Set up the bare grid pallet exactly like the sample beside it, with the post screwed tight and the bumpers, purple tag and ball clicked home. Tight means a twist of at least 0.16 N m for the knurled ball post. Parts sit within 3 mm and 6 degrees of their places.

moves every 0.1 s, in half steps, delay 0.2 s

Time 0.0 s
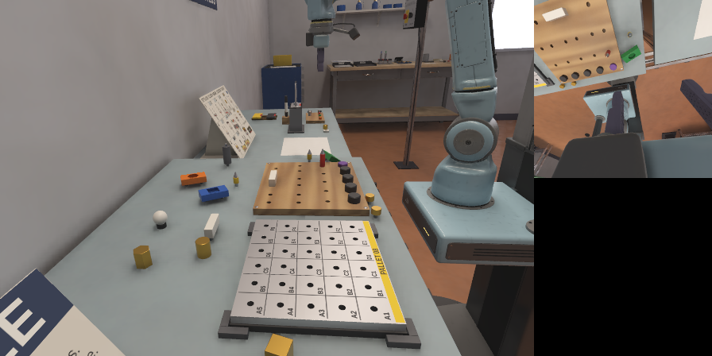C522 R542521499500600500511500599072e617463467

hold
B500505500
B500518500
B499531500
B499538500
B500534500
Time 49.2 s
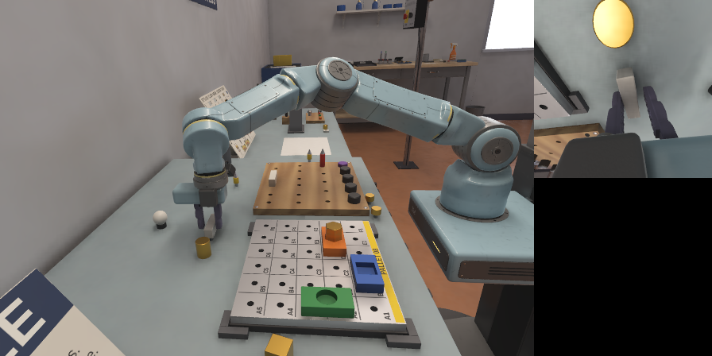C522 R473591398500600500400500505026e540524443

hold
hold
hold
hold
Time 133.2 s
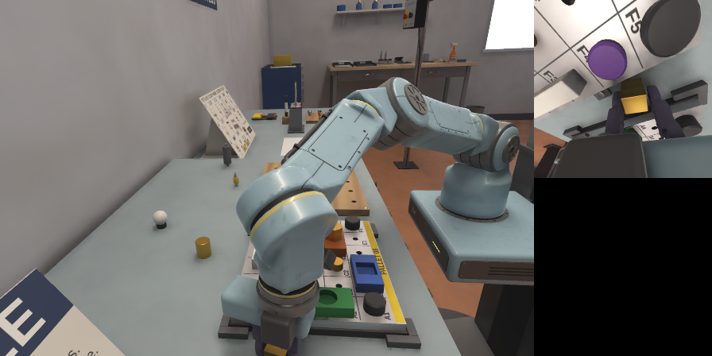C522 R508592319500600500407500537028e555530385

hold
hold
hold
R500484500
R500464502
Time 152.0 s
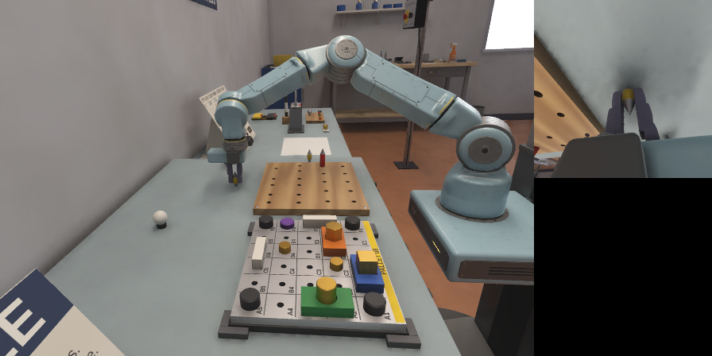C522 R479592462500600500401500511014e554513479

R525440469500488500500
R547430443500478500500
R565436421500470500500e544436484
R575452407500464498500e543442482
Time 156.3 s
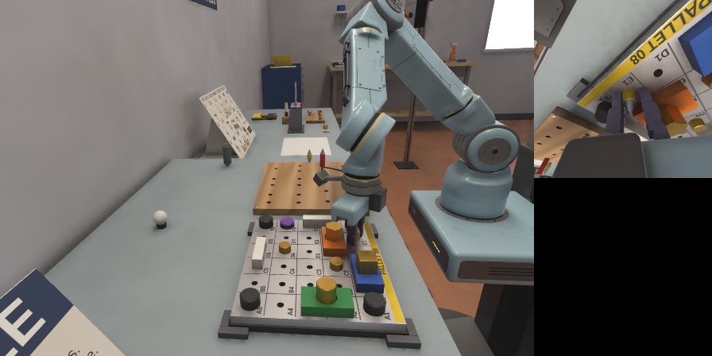C522 R544588381500600499442500419021e563490446

R500498502
R503494504
R502480502
R500462502
R500442512500508500500
R501432530500518500500
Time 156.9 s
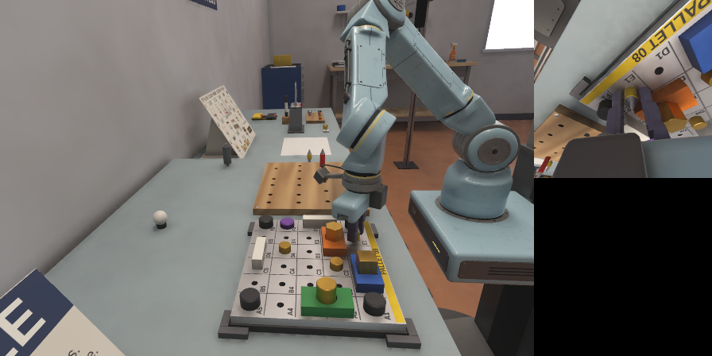C522 R544586381500600499442499419021e565489446

R502450565500540500500e557462547
R500478600500562498503
R497494618500572498500
R498498624502576500500
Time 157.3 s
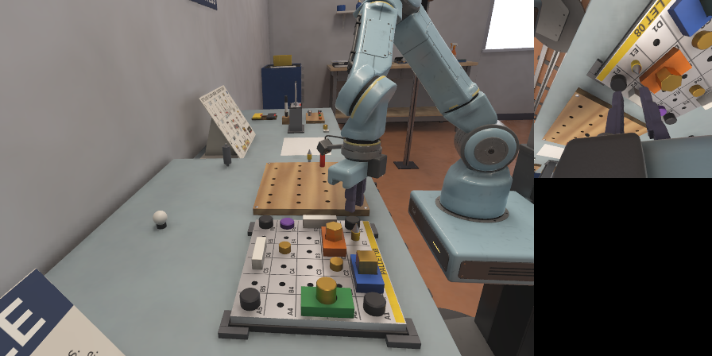C522 R544573389500600499429499430021e575481453

R498500622502576500500
R496500623500578500500
R494500625500578500500
R494500621502576500500e543490525
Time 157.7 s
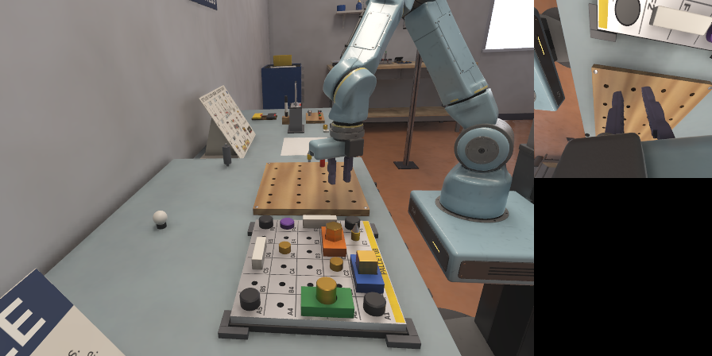C522 R543573415500600499402500479024e591474463

R492500621502576500500
R490500626500578500500
R490500622500576500500
R486500626502578500500
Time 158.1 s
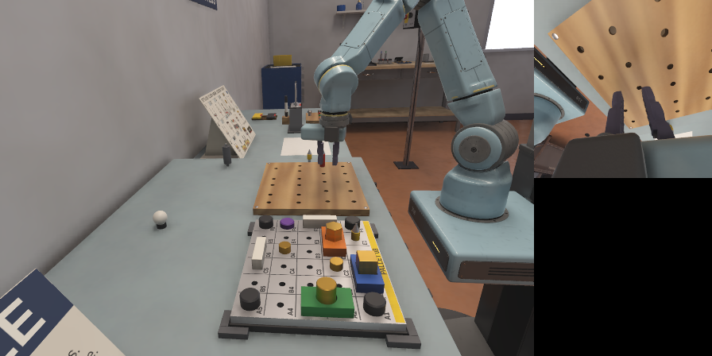C522 R542572443500600500408500539024e601471468

R487500628502578500500
R486500626502576500500
R485500629500576500500e494520544
R484504625500574500500e491524548
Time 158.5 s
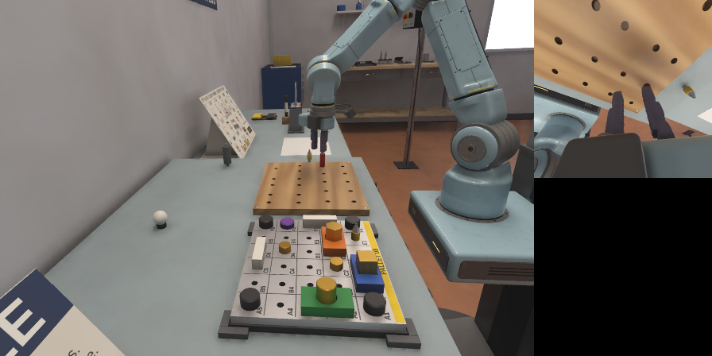C522 R539573471500600500446500584024e604472474

R487522610502564500500
R489536585502550500500
R492536548500528500500
R497528517500510500500
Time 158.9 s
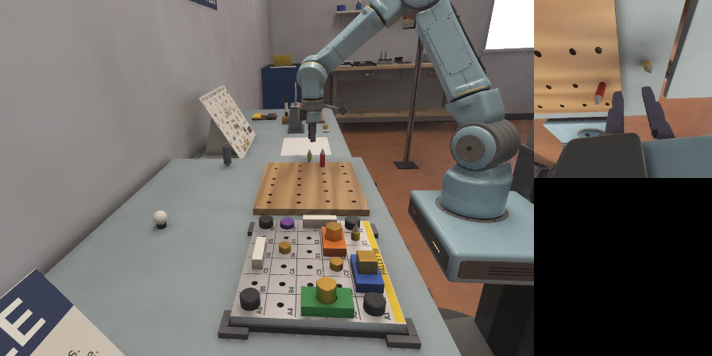C522 R536575498500600500498500600024e602477484

R498514500
hold
hold
hold
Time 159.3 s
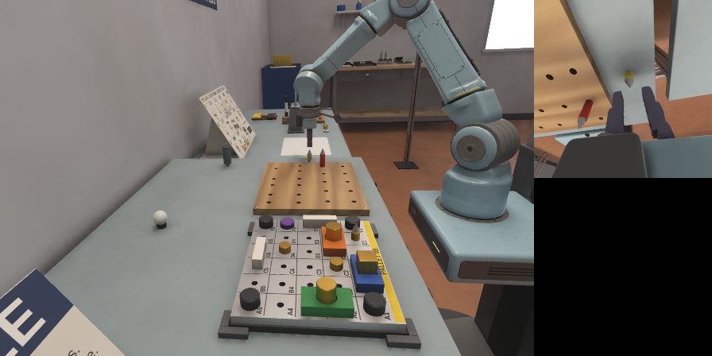C522 R535581504500600500512500599024e599480488

hold
R500512502
R500522502
R500524502
R500522500
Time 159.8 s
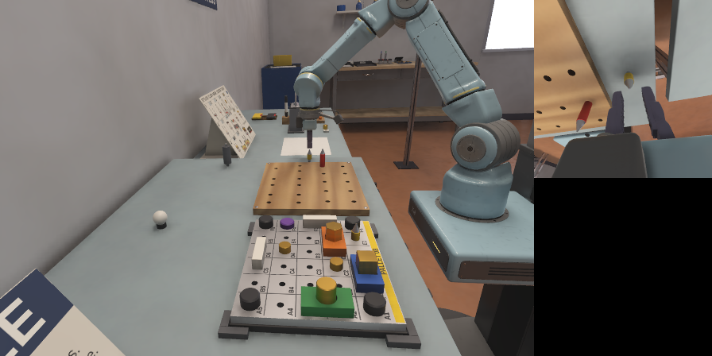C522 R535582505501600500511500599024e598481488

R500522500
R500522500500500502500
R500522500
R500522500
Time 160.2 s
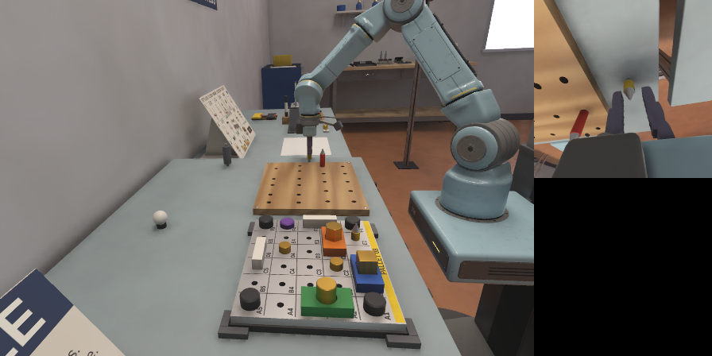C522 R535587505500600500511500599024e596483490

R500516502
R501508504
R501504504
hold
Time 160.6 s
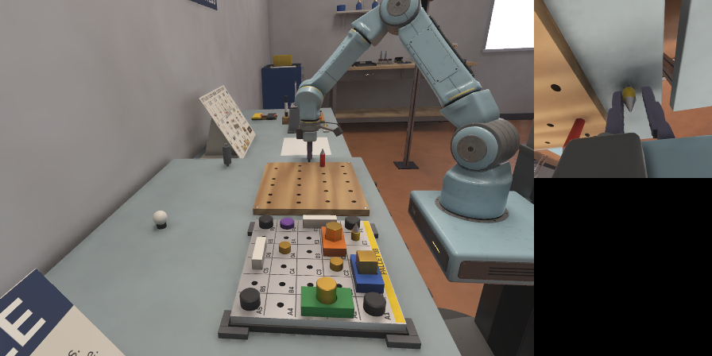C522 R535591505500600500511500599024e594484491

hold
R500500500500500500476
hold
hold
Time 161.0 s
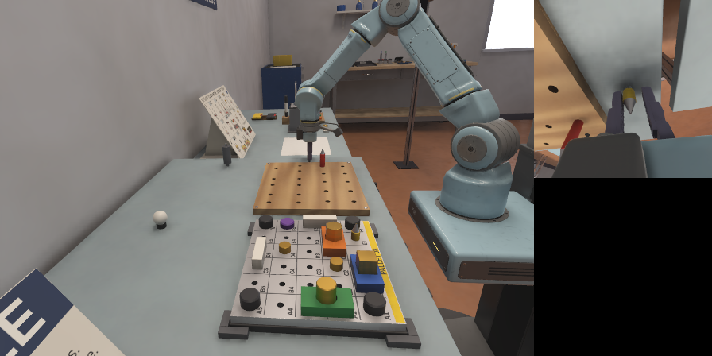C522 R535592505500600500511500599024e594485492

hold
hold
hold
hold
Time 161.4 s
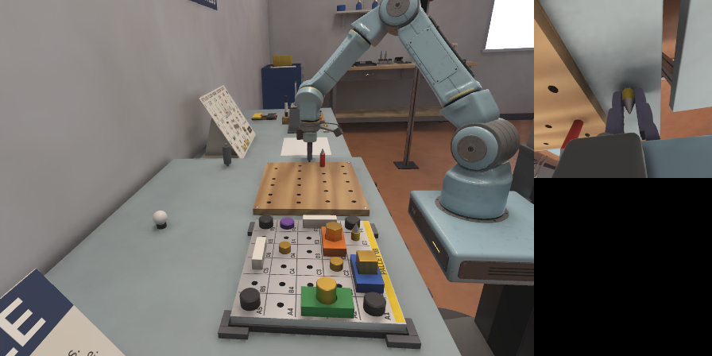C522 R535592505500600500511500599014e594485492

hold
R500484498
R499464492
R496444464500496500500
R492432432500492500500
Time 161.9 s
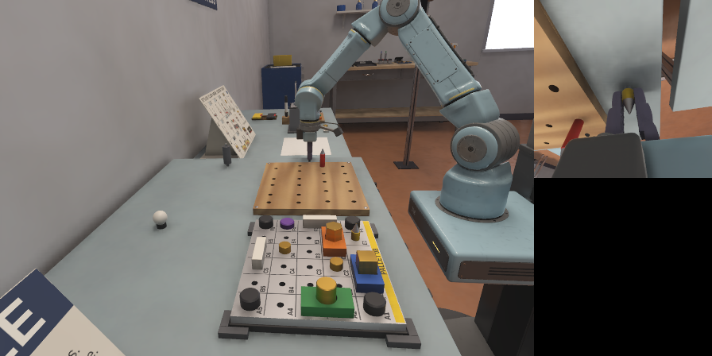C522 R535591505500600500511500599014e595484491

R488436403502488500500e516462442
R487450386500486498500
R486472377500484498500
R486492379500484500500
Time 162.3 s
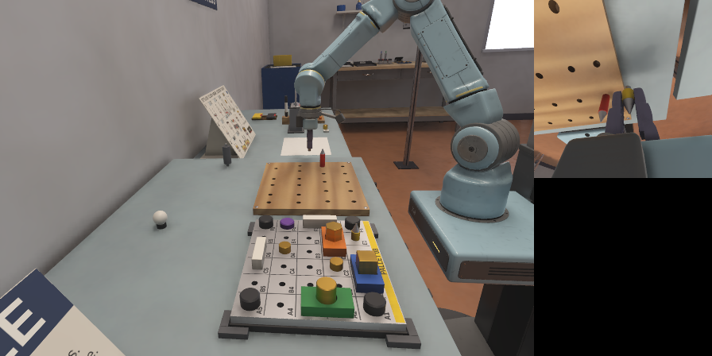C522 R534577492499600501506499600014e599477481

R486500377498484500500
R486502379498486500500
R484500377500484500500
R484500379500484500500e469504465
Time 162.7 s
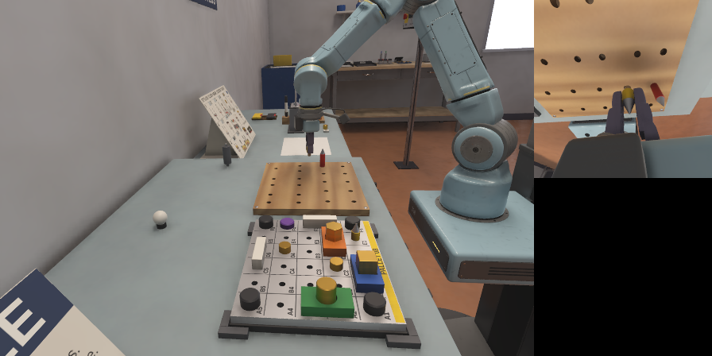C522 R531574465500600500494500600014e596473470

R486500381500486500500e468508467
R486500381500486500500
R486500377500484500500
R486500377498484500500
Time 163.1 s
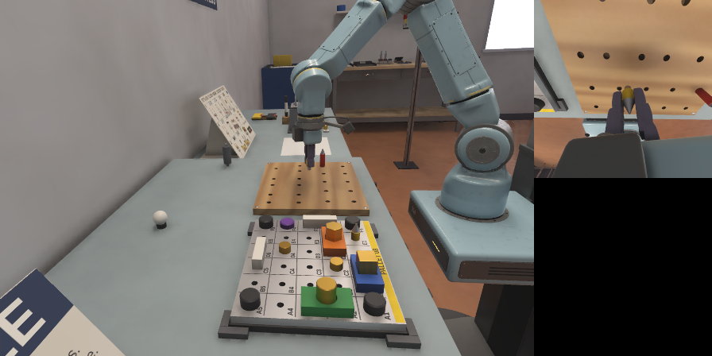C522 R528574438500600501483499598014e589474461

R484500381498484500500
R484500379500484500500
R485502375500486500500e452528446
R487506384498486500500e454532447
